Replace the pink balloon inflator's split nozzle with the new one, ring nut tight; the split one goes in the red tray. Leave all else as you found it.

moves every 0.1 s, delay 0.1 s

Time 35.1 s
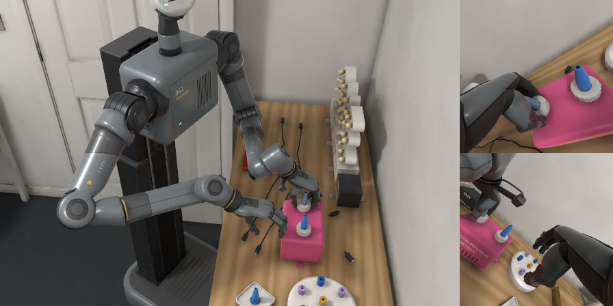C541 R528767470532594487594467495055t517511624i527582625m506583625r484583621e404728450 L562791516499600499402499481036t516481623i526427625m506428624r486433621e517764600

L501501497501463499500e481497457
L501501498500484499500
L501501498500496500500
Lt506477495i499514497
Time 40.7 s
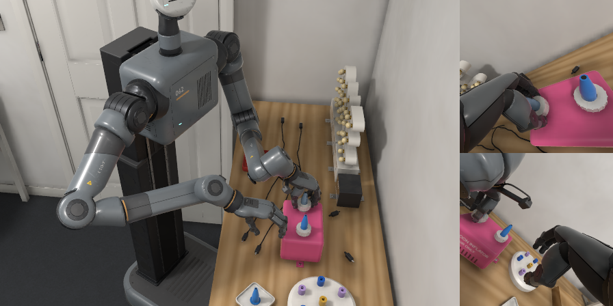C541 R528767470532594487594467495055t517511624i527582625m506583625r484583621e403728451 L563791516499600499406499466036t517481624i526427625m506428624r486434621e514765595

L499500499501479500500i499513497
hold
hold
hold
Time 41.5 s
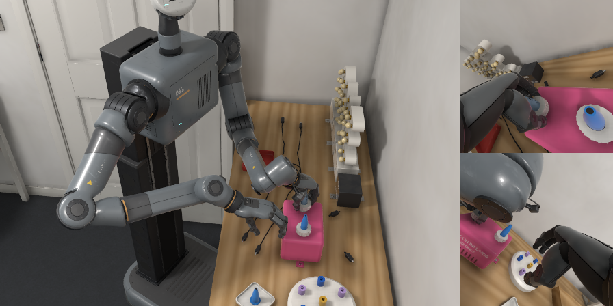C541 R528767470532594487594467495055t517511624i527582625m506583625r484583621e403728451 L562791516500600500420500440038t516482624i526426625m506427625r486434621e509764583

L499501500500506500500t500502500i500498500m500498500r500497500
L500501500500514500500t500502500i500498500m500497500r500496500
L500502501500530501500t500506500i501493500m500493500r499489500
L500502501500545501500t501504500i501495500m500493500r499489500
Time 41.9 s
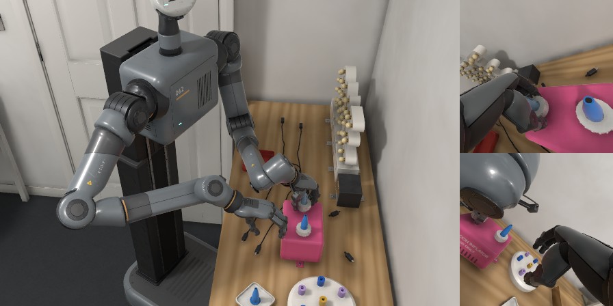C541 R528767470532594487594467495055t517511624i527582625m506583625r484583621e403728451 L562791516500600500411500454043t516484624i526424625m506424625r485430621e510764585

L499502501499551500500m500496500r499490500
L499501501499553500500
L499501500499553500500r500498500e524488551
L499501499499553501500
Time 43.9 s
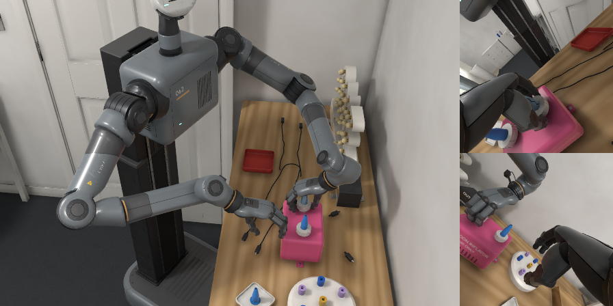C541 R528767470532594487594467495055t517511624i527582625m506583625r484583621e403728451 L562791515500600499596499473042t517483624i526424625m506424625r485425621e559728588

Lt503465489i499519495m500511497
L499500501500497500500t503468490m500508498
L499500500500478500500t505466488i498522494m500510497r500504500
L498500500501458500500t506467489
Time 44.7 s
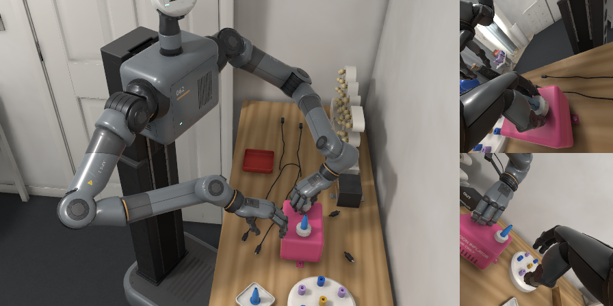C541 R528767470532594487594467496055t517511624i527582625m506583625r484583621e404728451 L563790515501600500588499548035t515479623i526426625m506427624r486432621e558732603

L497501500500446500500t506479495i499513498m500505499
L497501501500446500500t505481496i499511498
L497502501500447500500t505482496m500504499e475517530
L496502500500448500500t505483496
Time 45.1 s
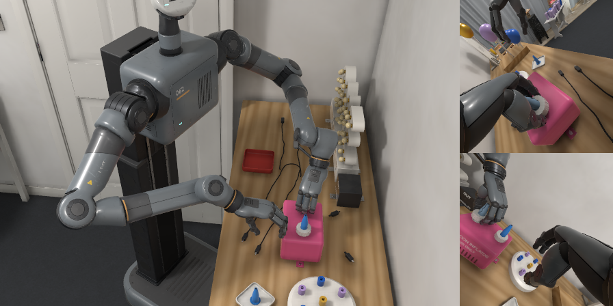C541 R528767470532594487594467495055t517511624i527582625m506583625r484583621e403728451 L563790515500600501526499597036t516479624i526425625m506427624r486432621e552734622

L496502500500447500500t505481496i499513498m500505499
L497501500500446500500t505478495i499514497m500506499
L497501499501447499500t505477494i499515497
L498502499501447499500t505477494m500507498
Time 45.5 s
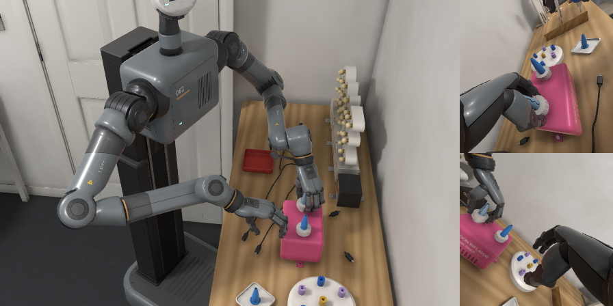C541 R528767470532594487594467495055t517511624i527582625m506583625r484583621e404728451 L563790516499600500450499586036t516479623i526425625m506427624r486432621e537748626

L498502499501446500500
L499501499501446500500
L499501499501446499500
L499501499501451499500
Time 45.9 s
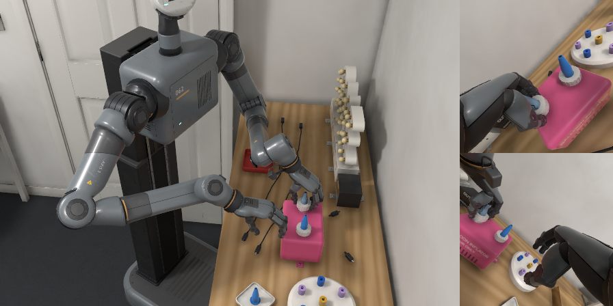C541 R528767470532594487594467495055t517511624i527582625m506583625r484583621e404728451 L562790516499600499403499524036t517479624i526425625m506428624r486432621e522761612

L499500499501469500500
L500498500501488500500
L500497500
L500497500
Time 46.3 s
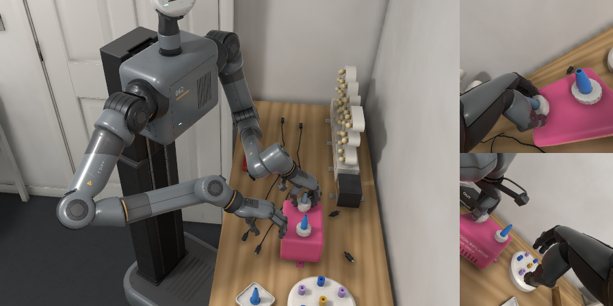C541 R528767470532594487594467495055t517511624i527582625m506583625r484583621e403728451 L562790516499600499401499486036t517479624i526425625m506427624r486432621e515765598

hold
hold
hold
hold
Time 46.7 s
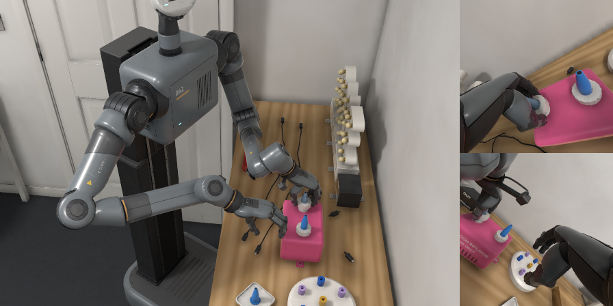C541 R528767470532594487594467495055t517511624i527582625m506583625r484583621e403728451 L562789516500600500401500486036t518479624i526425625m506427624r486432621e515765598

hold
hold
hold
L500500500
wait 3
L499499500500503500500
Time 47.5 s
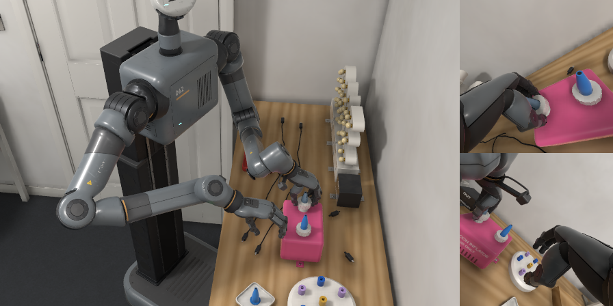C541 R528767470532594487594467495055t517511624i527582625m506583625r484583621e403728451 L562789516500600500401500486036t518479624i526425625m506427624r486432621e515765598

L499496500500507500500e507498507
L500490501500511500500
R501501501t500503500i500497500m500497500r500497500 L500484501500515500500
R504501506500499500500t500504500i500498500m500499500 L500477500500517500500
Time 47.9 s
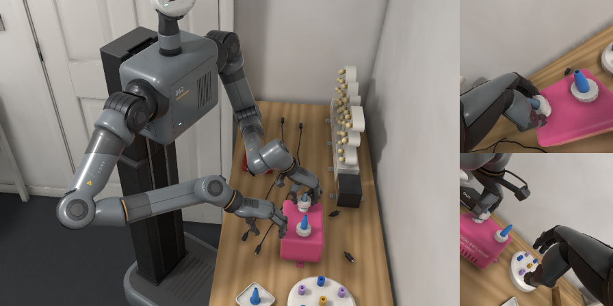C541 R528767470532594487594467495055t517511624i527582625m506583625r484583621e403728451 L562786516500600500400500496036t518479624i526425625m506427624r486432621e517764600

R508501512501499500500t501513499i499493499m500496499r500497500 L501472501500518500500
R515500522502498500500t500502500i500498500m500499500 L503472503499520500500
R521500531502497499500t500510499i499493500m500495500 L506475507499521499500
R525500537502496499500t499495500i500502500m500499500 L514482518499522496500
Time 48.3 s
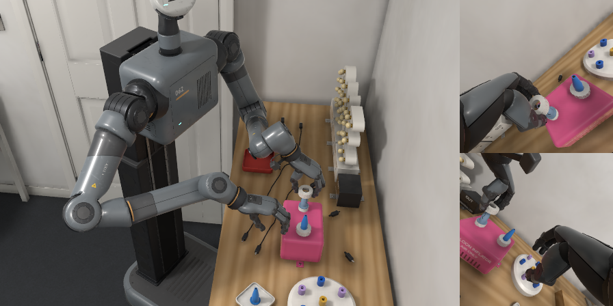C541 R532767475532594489594467496042t517520623i526577624m506580624r484580621e408732451 L562775517500600500403500524036t518479624i526425625m506427624r486432621e522762605

R527499538502496499500 L521489528499524493500t502478494
R527499540503496499500e538519508 L526495536498527491500e505479562
R527499540503496499500m500501500e538517509 L529498539498528491500e501472568
R527499539503496499500e537516513 L530499540498528490500
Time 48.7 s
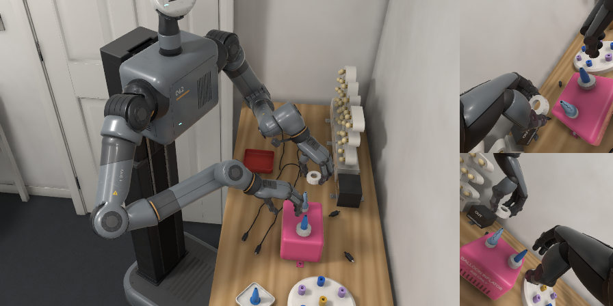C541 R543767491534594494594466501046t516516623i526579624m506578624r485579621e424743454 L571769527509600497419509558036t517479623i526425625m506427624r486432621e526756625

R526499538502497499500e536515515 L530499540497527490500
R524500536502497498500e534512515 L529499540497527490500
R522500533503497498500 L527499537498525491500
R517500525502497499500 L521499527498519493500
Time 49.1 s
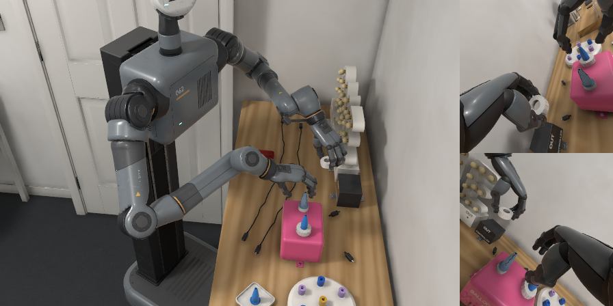C541 R555766508536593499593464504048t516515623i526579624m506579624r485579621e440749461 L585767545521597488452521585036t517479623i526425625m506427624r486432621e524738651

R511500515501498499500 L514499517498513495500
R504501506 L506500507
L501501501
hold
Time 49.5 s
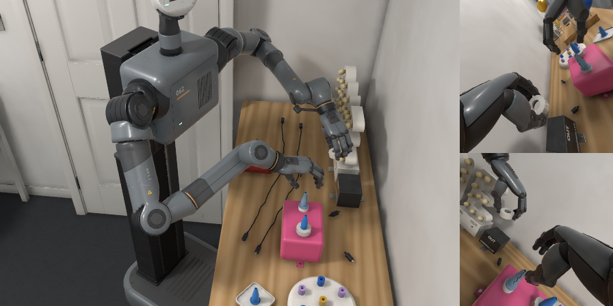C541 R560766516537593502593463506048t516515623i526579624m506579624r485579621e447751464 L591766553526595481473526593036t516479623i526425625m506427624r486432621e526723660

R500500500 L500501501
hold
hold
hold
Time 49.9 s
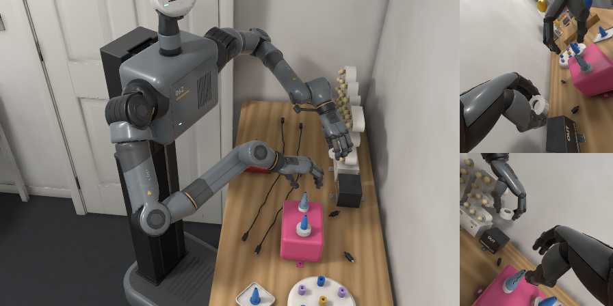C541 R560765516537593502593463506048t516515623i526579624m506579624r485579621e447751464 L591766553526595481472526593036t516479623i526425625m506427624r486432621e526723660

R500506499t500505500i500495500m500495500r500495500
R500513499
R500521499t500501500i500500501m500501500
R501528499t501504500i500498500m500501500
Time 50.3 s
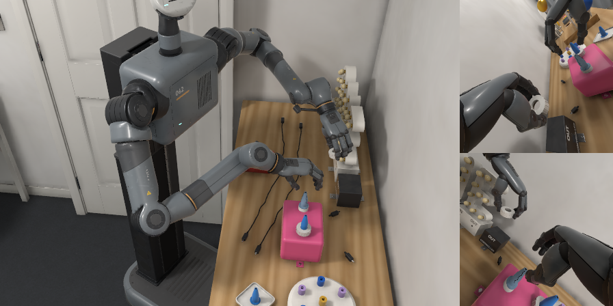C541 R560768516537593502593463506041t516518623i526576624m506575624r485576621e446752465 L591766553526595481472526593036t516479623i526425625m506427624r486432621e526723660

R501529499t500501500m500499500 Lt504478494
R500528499t500502500m500498500
R499523500t500506500i500496500m500496500
R499519500t500500501i500499500m500501500e497502503
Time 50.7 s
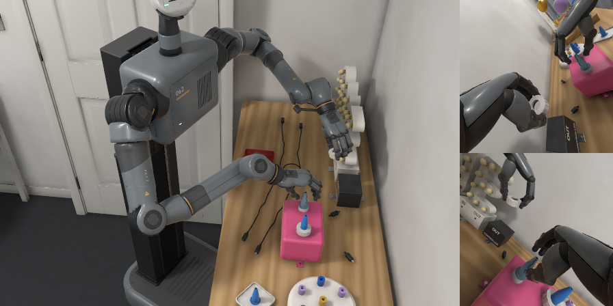C541 R561779515537593502593463506038t517520623i526574625m506575624r485575621e443755468 L591766553526595481472526592036t517479623i526425625m506427624r486432621e526723660

R500513500t500499500i500501500m500499500
R500508500i500502500
R500504500i500501500
R500502500
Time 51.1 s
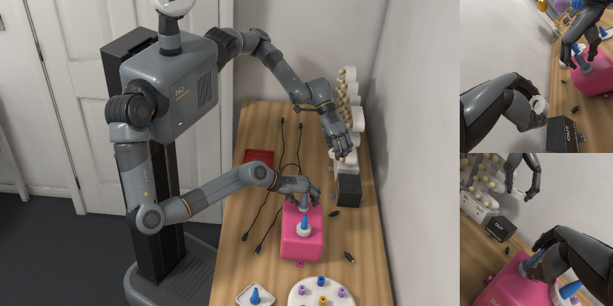C541 R561785515537593502593463506037t517520624i526574625m506574624r485575621e442755469 L591766553526595481472526592036t517479623i526425625m506427624r486432621e526723660

hold
Rt500505500i500495500m500496500r500495500
hold
Rm500496500r500495500
Rt500504500i500495500m500496500r500494500
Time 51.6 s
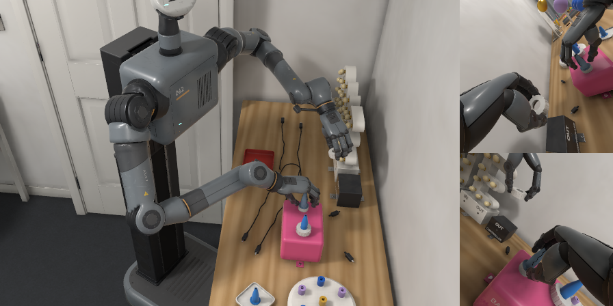C541 R561785515537593502593463506032t517523623i526571625m506571624r485571621e442756470 L591766553526595481472526592036t517479623i526425625m506427624r486432621e526723660

Rt500503500i500496500m500496500r500495500
Rt500503500i500495500m500496500r500494500
Rt500504500i500495500m500496500r500494500
Ri500495500m500496500r500494500
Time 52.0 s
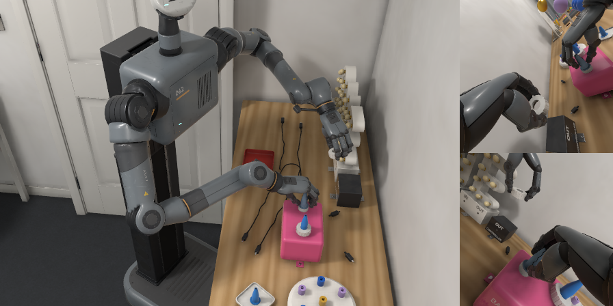C541 R561785515537593502593463506023t517527623i525566625m506567624r486565621e442756470 L591766553526595481472526592036t517479623i526425625m506427624r486432621e526723660

Rt500504500i500495500m500496500r501494500
Rt500499500i500501500m500496500r501494500
Ri500501500m500496500r501494500
Rm500495500r501494500
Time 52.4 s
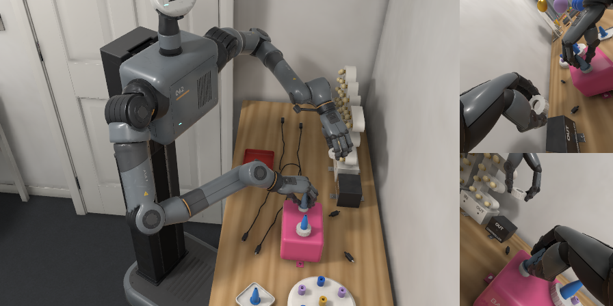C541 R561785515537593502593463506018t516528624i525563625m506562624r486558621e442756470 L591766553526595481472526592036t517479623i526425625m506427624r486432621e526723660

Rt501503500i500497500m500501500r500500499
Rt501508499i500495499m500501500
Rt500507499r500503500
Rt500507498m500499499
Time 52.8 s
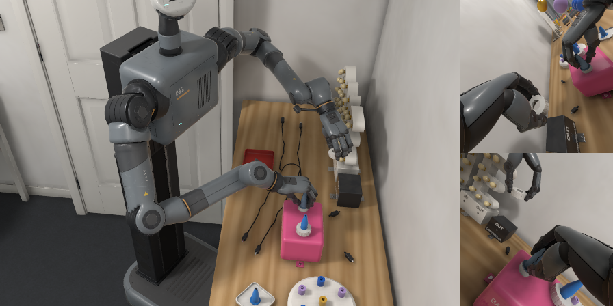C541 R561785515537593502593463506017t517528624i525563625m506561625r487555621e442756470 L591766553526595481472526592036t517479623i526425625m506427624r486432621e526723660

hold
Rt501507498i500495498m500498499
hold
Rt501508498i500494498r500499500
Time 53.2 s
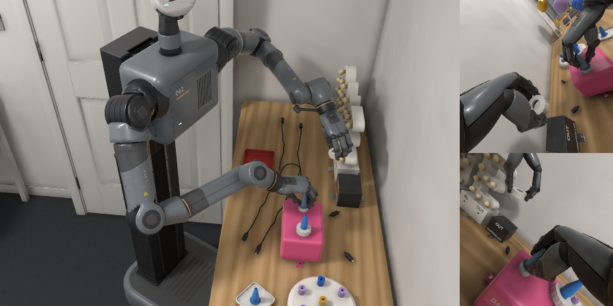C541 R561785515537593502593463506016t516530623i525562625m506561624r487556621e442756470 L591766553526595481472526592036t517479623i526425625m506427624r486432621e526723660

hold
hold
R500498500t501509498
R500494500
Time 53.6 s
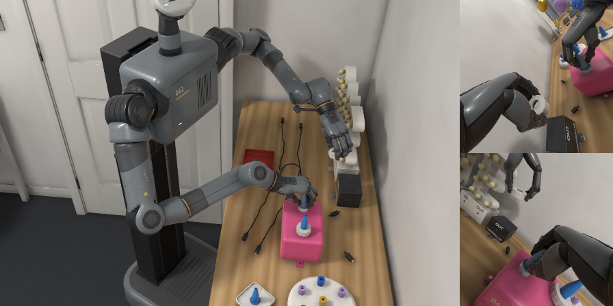C541 R561785515537593502593463506016t516530623i525562624m506561624r487556621e441756470 L591766553526595481472526592036t517479623i526425625m506427624r486432621e526723660

R499489503m500498500
R498487508500499500500t502509498
R494492519500495501500m500497499
R489500531500492502500t502509498
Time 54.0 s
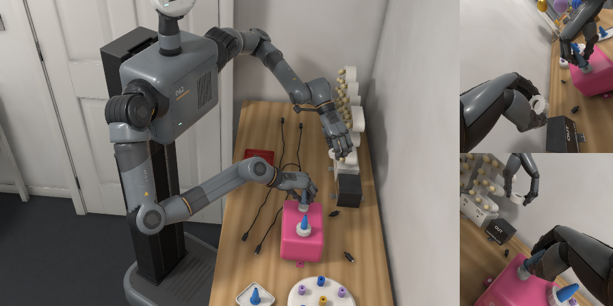C541 R560781517537593503593463506015t516530623i525562624m506561625r487555621e442755469 L591766553526595481472526592036t517479623i526425625m506427624r486432621e526723660

R486507540499491502500i499494499
R484512546499490502500t501510497m500498499e506504509
R483514548500489502500i499493498
R484514548500488502500
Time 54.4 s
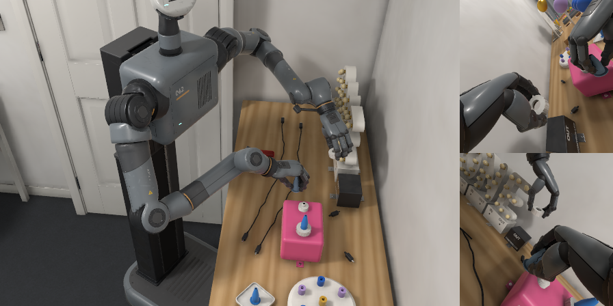C541 R555783534534594506592466519015t516530623i525562625m506560624r487555621e445756472 L591766553526595481472526592036t517479623i526425625m506427624r486432621e526723660

R484514548499488502500
R483514548499488501500
R483514548500488502500
R483514548500489502500e513503515
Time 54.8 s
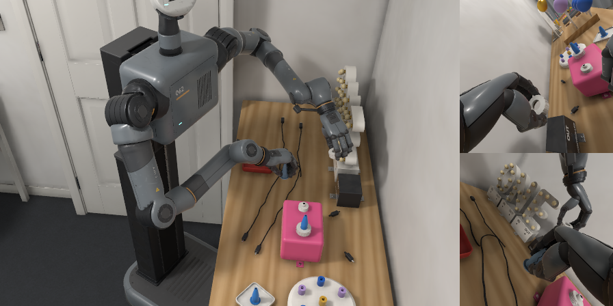C541 R547789555530595511588468536015t516530623i525562625m506560624r487555621e448759478 L592766553526595481472526593036t517479623i526425625m506427624r486432621e526723660

R484514548499489502500
R484514548499488502500
R483514548500488502500
R483513548500489502500
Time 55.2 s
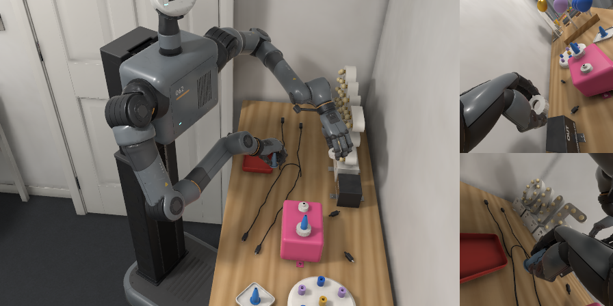C541 R540795577525596514581471551015t516530623i525562625m506560624r487555621e454760486 L591766553526595481472526593036t517479623i526425625m506427624r486432621e526723660

R484513546500489502500
R485512543500490502500
R489510532500492501500
R493506520500495501500
